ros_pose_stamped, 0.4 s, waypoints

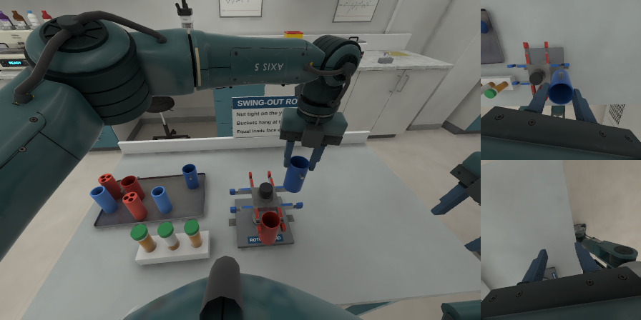R 240 -385 233, 0 0 -100, -100 -1 0, 53. L 406 -161 240, 0 1 -100, -25 -97 -1, 45. Base. Camera 113 -6 521, 74 -5 -67, -7 -100 0
right_pose: {position: {x: 0.2401, y: -0.3847, z: 0.2332}, orientation: {x: -0.709, y: 0.705, z: 0.001, w: 0.000}}
right_gripper: {position: 0.0533}
left_pose: {position: {x: 0.4057, y: -0.1612, z: 0.2399}, orientation: {x: -0.992, y: 0.124, z: -0.001, w: 0.004}}
left_gripper: {position: 0.0448}
base: {forward: 0.0000, left: 0.0000, turn_left: 0.000}

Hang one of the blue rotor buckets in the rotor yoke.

right_pose: {position: {x: 0.2401, y: -0.3843, z: 0.2334}, orientation: {x: -0.709, y: 0.705, z: 0.001, w: 0.001}}
left_pose: {position: {x: 0.4021, y: -0.1664, z: 0.1877}, orientation: {x: -0.993, y: 0.122, z: -0.003, w: 0.003}}
left_gripper: {position: 0.0388}
base: {forward: 0.0001, left: 0.0000, turn_left: 0.000}
